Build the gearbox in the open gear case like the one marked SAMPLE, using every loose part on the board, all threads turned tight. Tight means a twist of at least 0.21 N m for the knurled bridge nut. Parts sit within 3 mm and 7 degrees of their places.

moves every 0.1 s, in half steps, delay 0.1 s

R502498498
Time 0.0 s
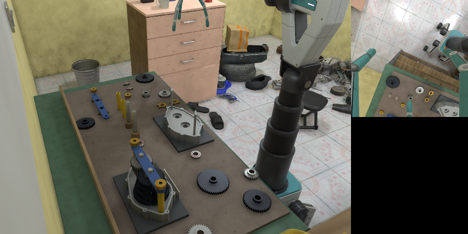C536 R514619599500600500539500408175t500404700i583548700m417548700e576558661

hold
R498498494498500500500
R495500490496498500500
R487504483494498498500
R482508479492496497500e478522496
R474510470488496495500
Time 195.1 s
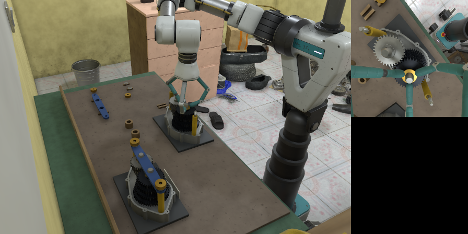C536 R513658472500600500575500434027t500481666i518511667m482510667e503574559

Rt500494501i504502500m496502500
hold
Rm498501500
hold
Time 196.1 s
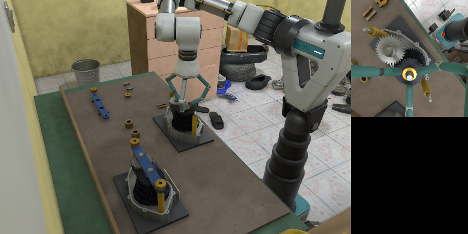C536 R513654472500600500575500434037t500475668i522513667m478512668e504573559

R504462498
R504478498
hold
hold
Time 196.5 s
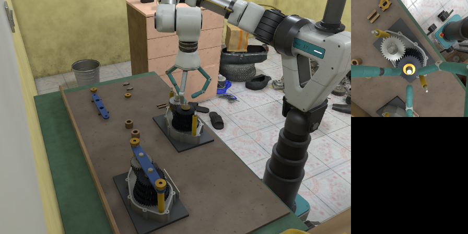C536 R513648472500600500575500434037t500475668i522513667m478512668e505570559

hold
hold
R499498518500502500500t500501500i499500500m501500500
R495498542500504500500
R488498573500508500500
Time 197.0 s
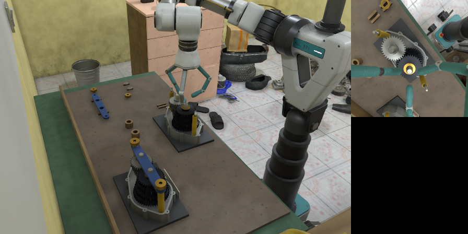C536 R513648473500600500574500433037t500475668i521513667m479512667e506571562

R484498599500512500500
R479498615500514500500
R478498623502516500500
R476500625502518502500
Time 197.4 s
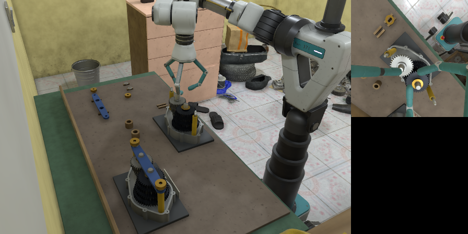C536 R509648489500600500570499428036t500475668i521513667m479512667e514579581

R479504621502518500500
R481518613502518500500
R482534599502518500500
R486562577502518500500
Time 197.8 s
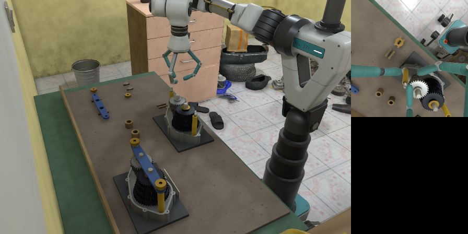C536 R505650510500600500562499421036t500475668i521513667m479512667e526590597

R492586558502516500500
R495604542502516500500
R498612532502516502500
R498604526500514502500
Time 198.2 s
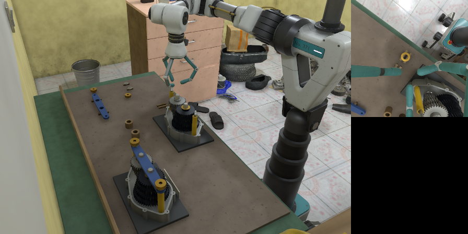C536 R503665520501600500554500416036t500475668i521513667m479512667e533597603

R498590522500512502500
R499566516
R501544512500504500500
R502522504500502500500
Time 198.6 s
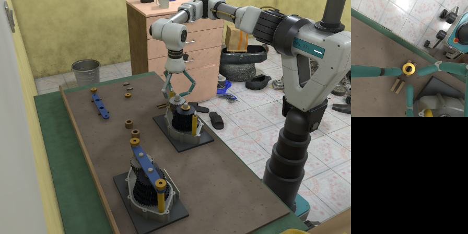C536 R502680524500600500548500412036t500475668i521513667m479512667e536599605

R502508502
hold
hold
hold
